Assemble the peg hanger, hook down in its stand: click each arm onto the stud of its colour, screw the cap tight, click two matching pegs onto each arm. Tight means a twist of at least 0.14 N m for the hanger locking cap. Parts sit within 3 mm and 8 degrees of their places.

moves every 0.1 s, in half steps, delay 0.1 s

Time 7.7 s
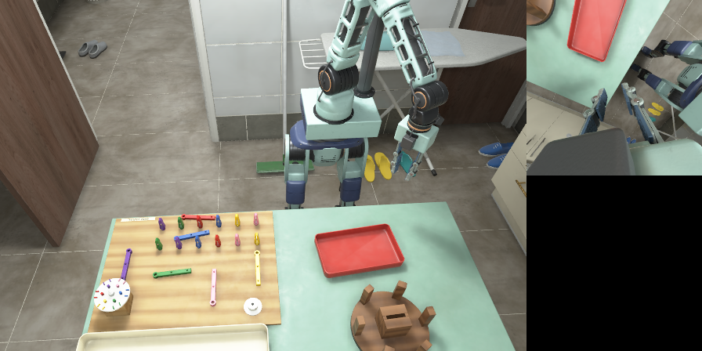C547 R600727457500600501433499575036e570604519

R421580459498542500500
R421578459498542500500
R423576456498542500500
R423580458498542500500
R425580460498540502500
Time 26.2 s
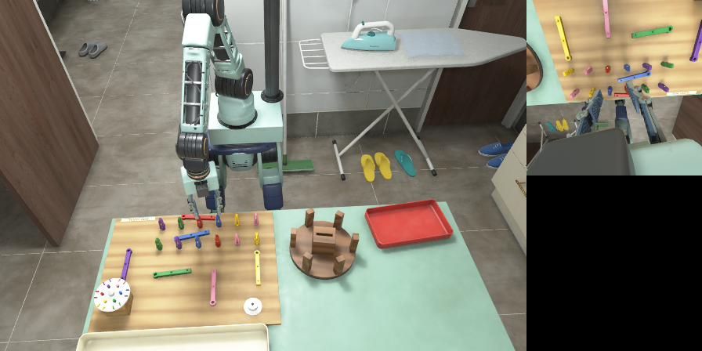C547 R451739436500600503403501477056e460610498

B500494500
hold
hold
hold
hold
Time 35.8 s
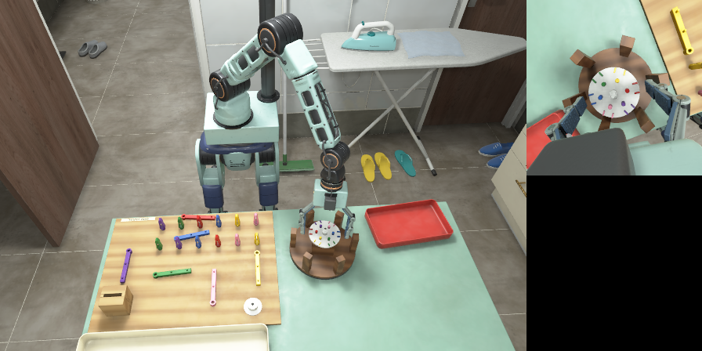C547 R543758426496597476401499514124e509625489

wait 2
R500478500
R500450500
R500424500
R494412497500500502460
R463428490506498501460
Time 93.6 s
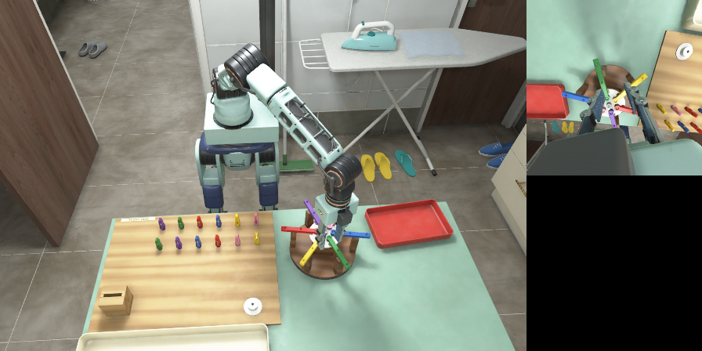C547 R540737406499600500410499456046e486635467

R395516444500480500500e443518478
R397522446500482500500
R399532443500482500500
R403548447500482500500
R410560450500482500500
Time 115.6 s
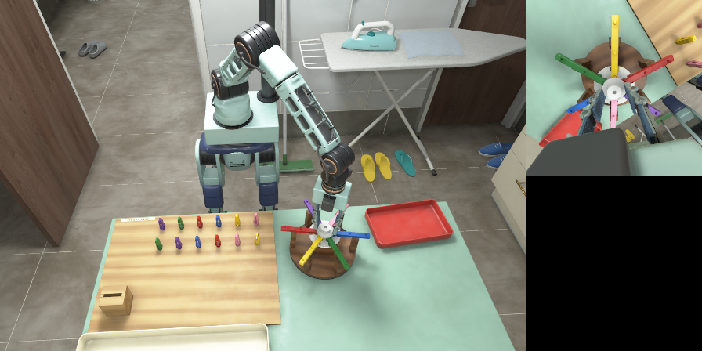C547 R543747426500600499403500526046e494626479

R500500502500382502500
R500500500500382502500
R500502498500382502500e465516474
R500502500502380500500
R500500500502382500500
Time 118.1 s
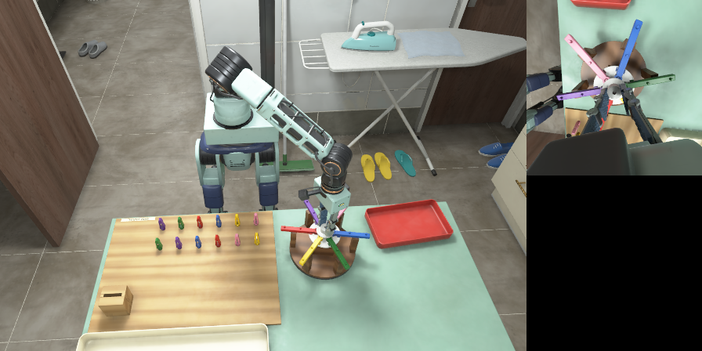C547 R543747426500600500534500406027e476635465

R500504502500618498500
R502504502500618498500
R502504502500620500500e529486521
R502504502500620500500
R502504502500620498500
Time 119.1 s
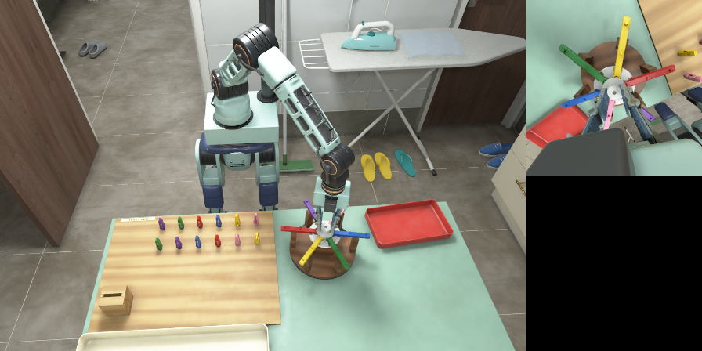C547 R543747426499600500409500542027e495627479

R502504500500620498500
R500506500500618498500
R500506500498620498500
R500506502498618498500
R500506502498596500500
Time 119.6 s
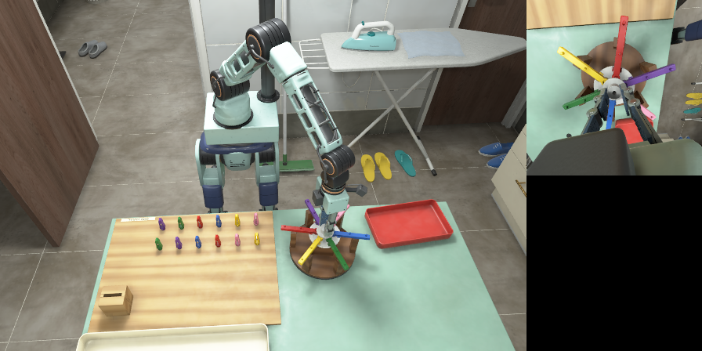C547 R543747425499600500486500599027e501626483

R500504502500572500500
R500504502502540500500
R498504502500516500500
hold
hold
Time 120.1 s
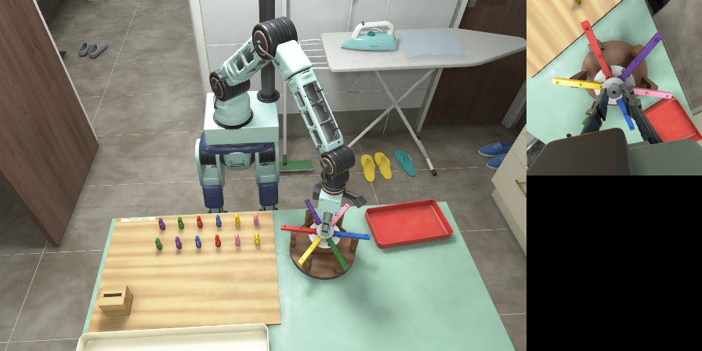C547 R543747425500600499529501596029e505626486

R498504502500502500515
hold
hold
hold
R500494498
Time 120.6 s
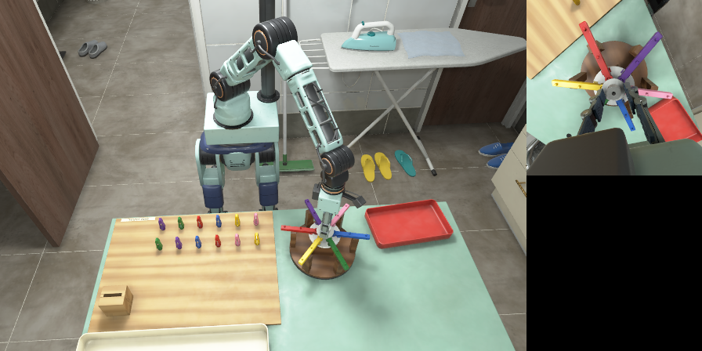C547 R543748426500600499529501596044e505626486

R498470500500498500500
R490446503500488500494
R461448513500456502500e453468516
R434468520502424502500
R420488521502410500500
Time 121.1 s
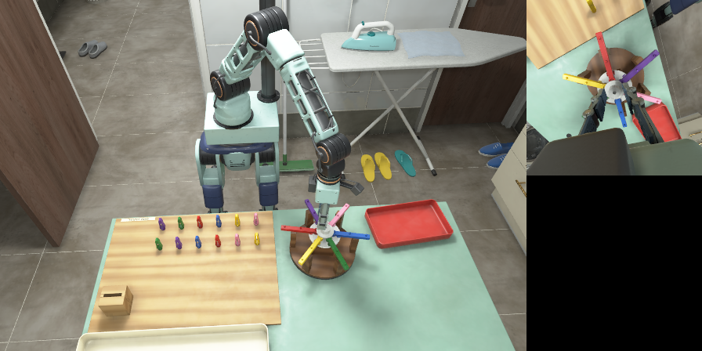C547 R538738427499600499507501600038e500621489

R418500524502406500500
R420506525500406502500
R420508523500406502500
R418508524502406502500
R418508524502406502500
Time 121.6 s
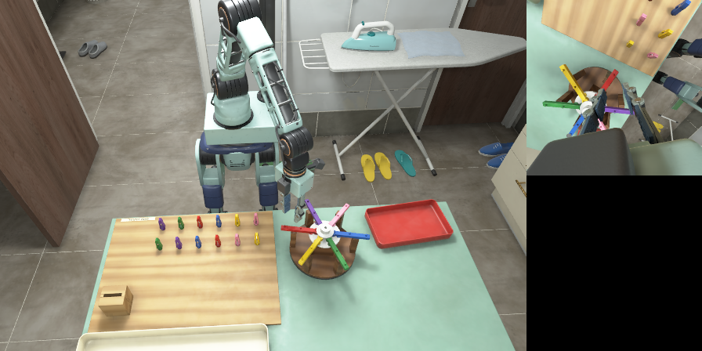C547 R515739434500600499427501568038e483613493

R420512523502406502500
R418516524500404502500
R420518523500406502500
R416520526500404502500
R418522524502406502500
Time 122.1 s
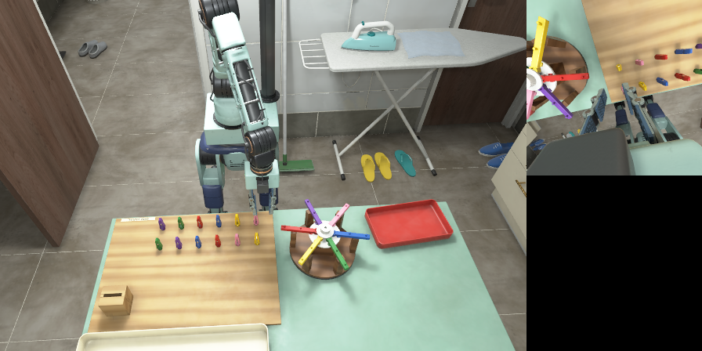C547 R493743440500600499401500485038e470610497

R420524523502406502500
R420524523500404502500
R418524524500404502500
R418526524500406502500e442508503
R420532523500408502500
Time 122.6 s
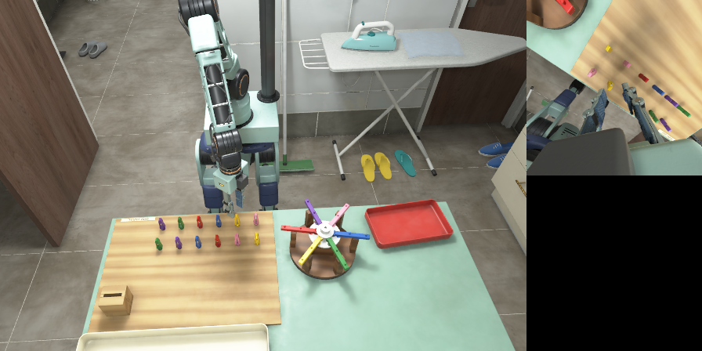C547 R468750447500600499458500409038e454610499

R432542520500420502500
R448550516500438502500
R473556509500466502500
R492556503
R502534500
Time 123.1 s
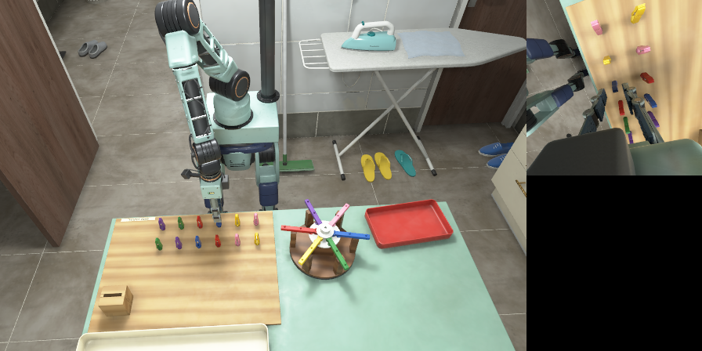C547 R457764451500600500503500400038e444617491

hold
R500500502500500500500
hold
hold
R498516496
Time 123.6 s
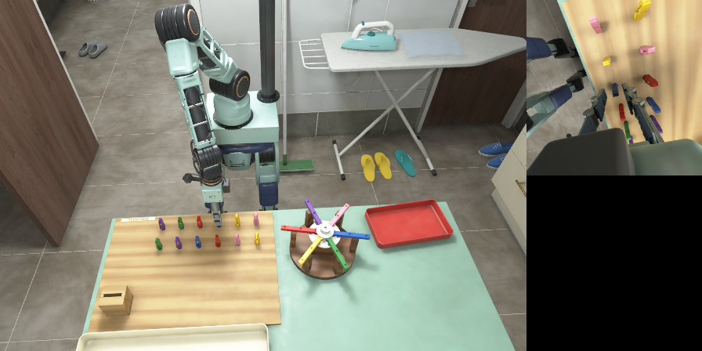C547 R457765451500600500503500400038e444617490

R493530495500498500462
R495522495
R498506498
hold
hold
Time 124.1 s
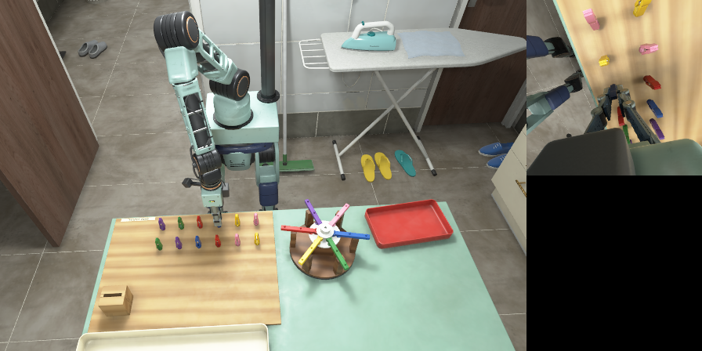C547 R456769450500600500504500400011e443620486

hold
R500496500
R500470500
R504438500
R520410498500502500500
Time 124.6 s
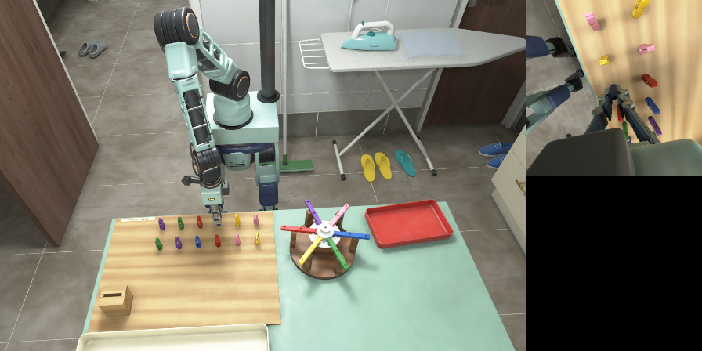C547 R456765450500600500504500400011e443619489

R543398493
R577414485502504500500
R606436478502506500500
R620454474502506498500
R624460473502504498500
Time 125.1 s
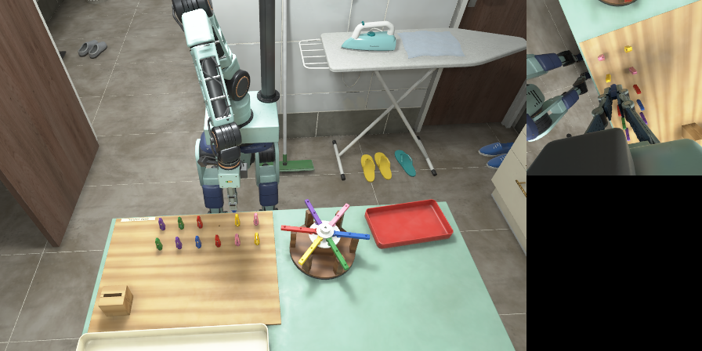C547 R475743446499600499500499400011e453609503

R622464474500504498500
R624466473500506498500
R624472475500506498500
R626478473500506498500
R628484473500506498500
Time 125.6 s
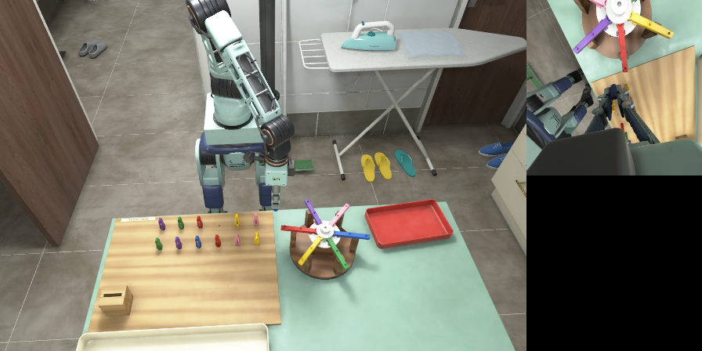C547 R512733439499600500495500400011e466612493

R628488473500506498500
R626492473498506498500
R628496473498506498500e560544447
R628500473498506498500
R628504473500506498500
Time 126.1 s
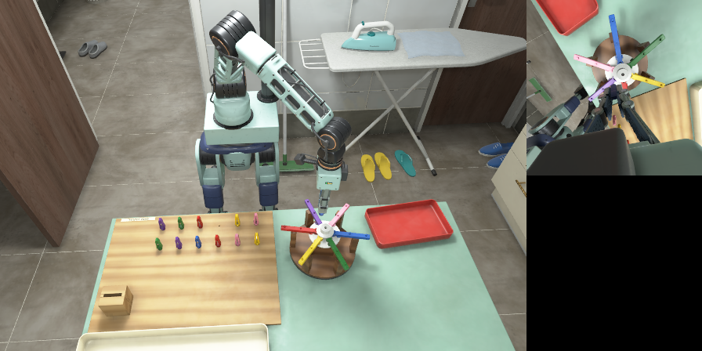C547 R547731431499600500489500401011e483624478

R626508473498506498500
R620516474498506498500
R590526481498504498500
R557532487498502498500
R525522493
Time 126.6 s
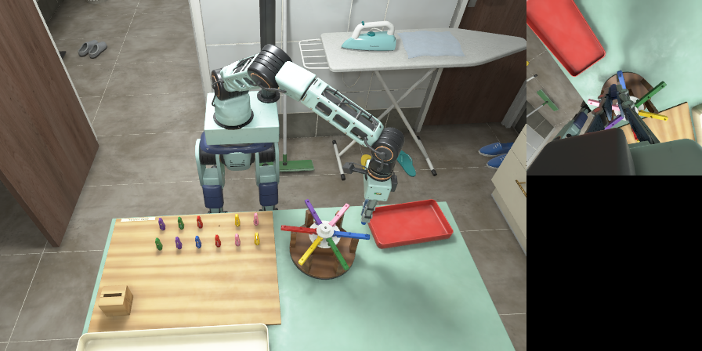C547 R574737426499600501484500401011e504640470

hold
hold
hold
R496504484
R495510470502500498500
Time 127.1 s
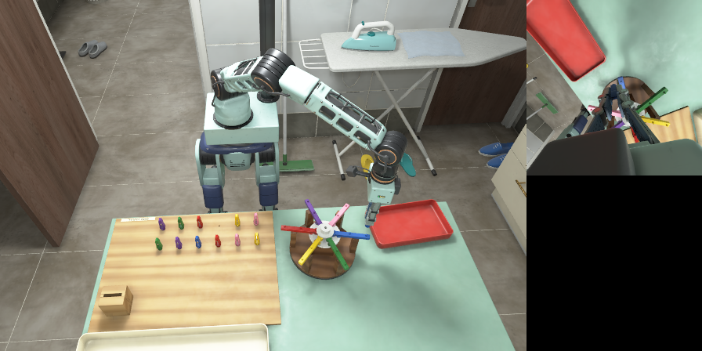C547 R575738425500600500484500401011e504641470

R495514472
R496512484
R497512494
R500514498
R500516500
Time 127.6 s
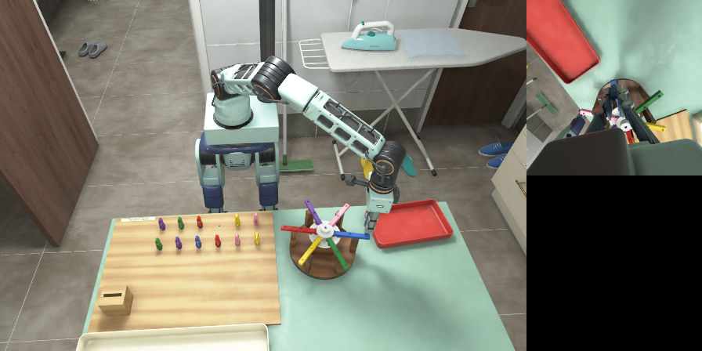C547 R574741420501600501484501401011e504644467

R500516502
R500522500
R500526500
R500524500
R500516500
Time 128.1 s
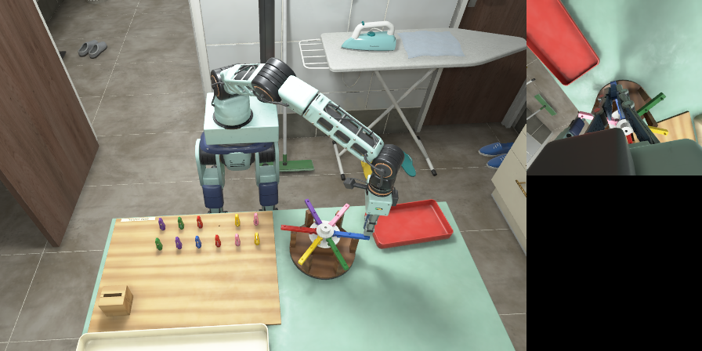C547 R574744420501600500484500401011e505646467

R500502500
R500488500
R500486500
hold
hold
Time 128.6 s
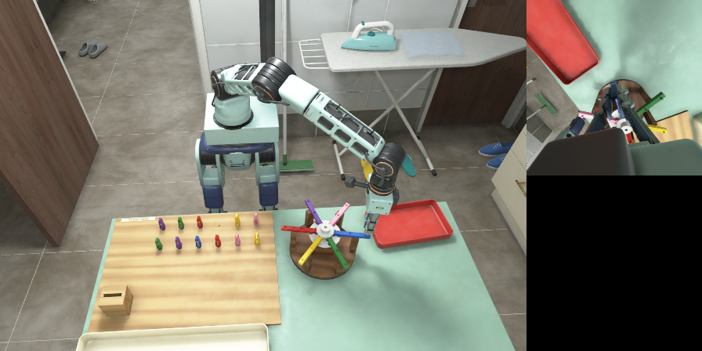C547 R574742420501600500484501401011e504645467

hold
R500506504500496500500
R501512506500494500515
R501510506
hold
hold
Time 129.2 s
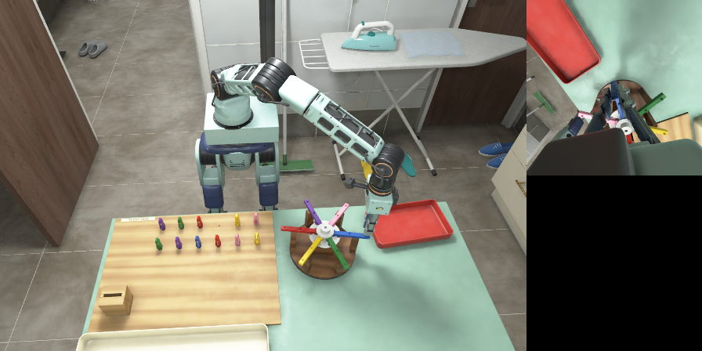C547 R574744421501600501487501401020e504645467

R500496500
R500472498
R496442500500500500511
R470426505
R439434511502498502500e444446517
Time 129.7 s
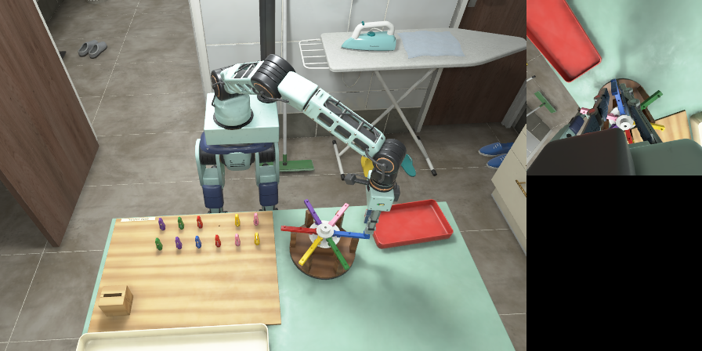C547 R574737421501600500487500401027e503642469

R407466517502496500500e423440517
R383500520500496500500e414440524
R374518525500496502500
R376520525502496502500
R376522523502496502500
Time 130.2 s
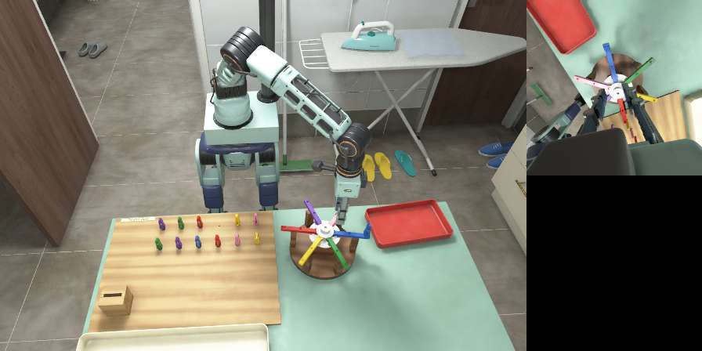C547 R545731427501600500490500400037e479624477

R376522523502496502500
R374522523502496502500
R378522522500496502500
R376522523500496502500
R376522525502496502500
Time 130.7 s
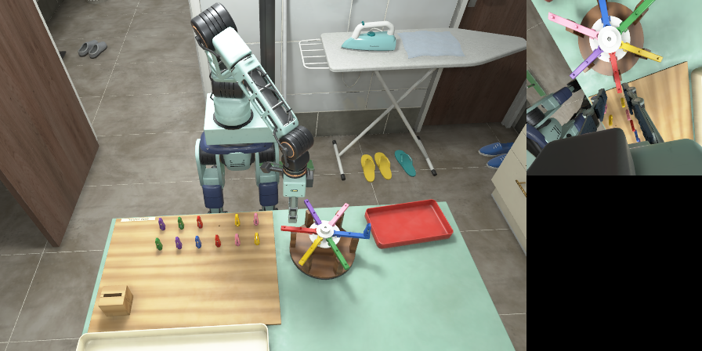C547 R511737433500600500494500400037e463615488

R374522523502496502500
R376522523500496502500e449488532
R376522525500496502500
R378522522500496502500
R378522522500496502500
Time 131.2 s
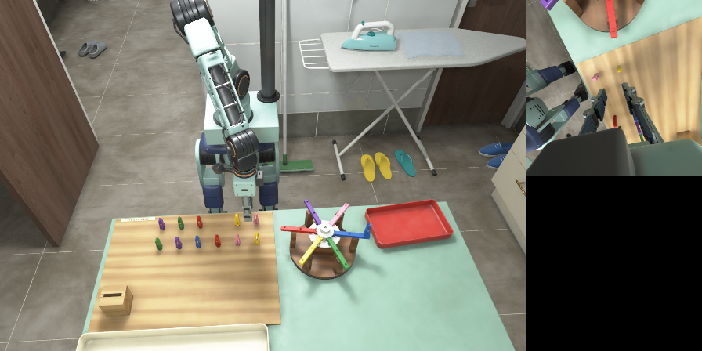C547 R480743438500600500498500400037e452612496

R374522523500496502500
R376520523500496502500
R374522525500496502500
R374524525500496502500
R382528522500496502500
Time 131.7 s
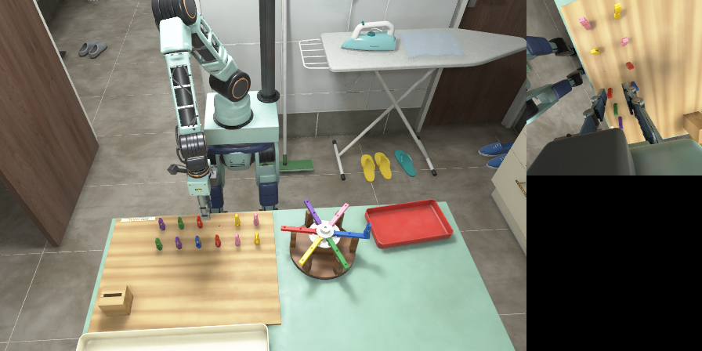C547 R446749445500600500502500400037e440613502

R403538517
R431548512500498502500
R464554506
R488556501
R500536500
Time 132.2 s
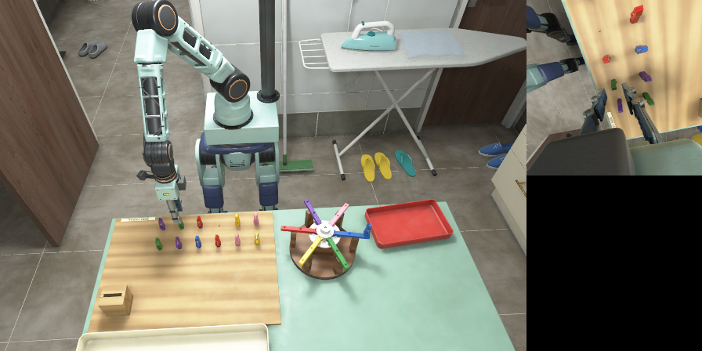C547 R423762449500600501504501400037e426621499

hold
hold
hold
R504518498
R504534500500500498463
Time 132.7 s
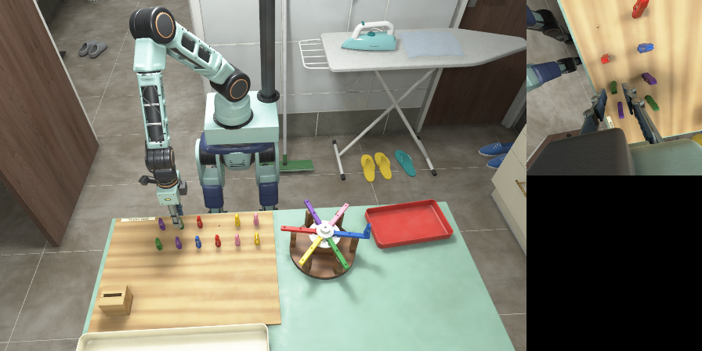C547 R423765449499600500504500400037e426622498

R504526500
hold
hold
hold
hold
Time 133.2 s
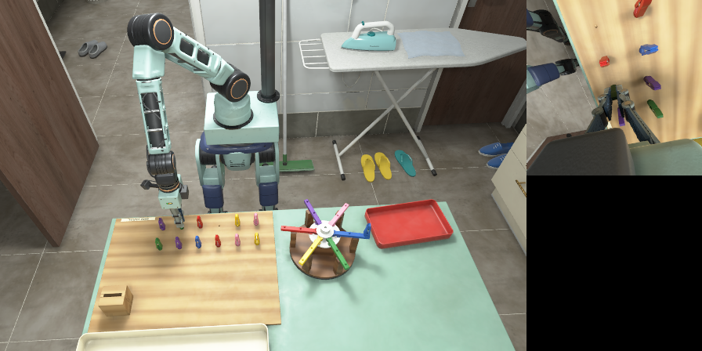C547 R424769449500600500504500400011e424624494

R500496500
R500472500
R502440500
R519410492
R542400483
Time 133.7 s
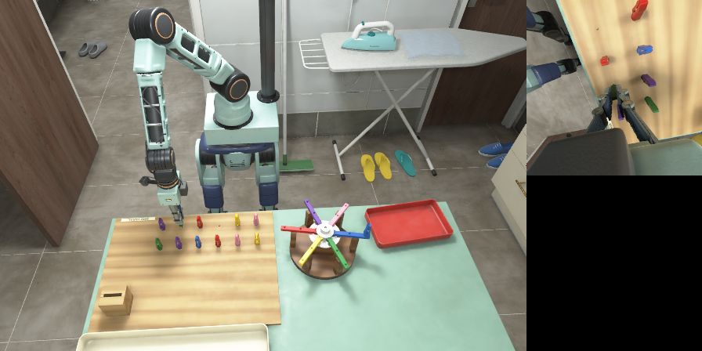C547 R425760449500600500504500400011e429618502

R573422469502502500500
R602450456502504500500
R617468448500504500500
R619476448500504498500
R619478450500504498500e528508463
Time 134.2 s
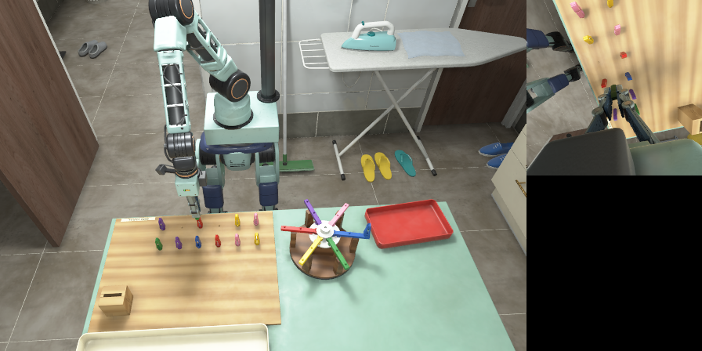C547 R449744438499600500501500400011e443613500

R617480448500504498500
R619480448500504498500
R617480450500504498500
R617478450498504498500
R617480450498504498500
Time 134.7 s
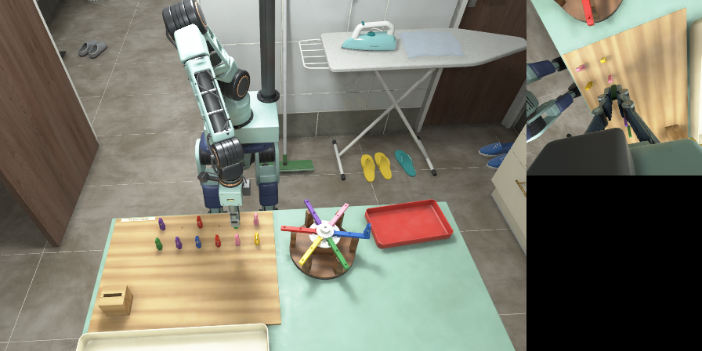C547 R477739426500600501498501400011e450616490

R617484450500504500500
R619490448500504498500
R617498448498504498500
R617502450498506498500
R619504450
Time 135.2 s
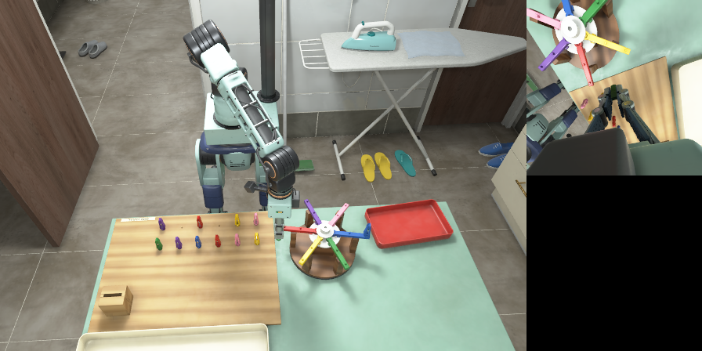C547 R510735412500600501494501400011e464625475

R619508448498504500500
R617508448498504500500
R613508451496504498500
R592506461496504498500
R567504472
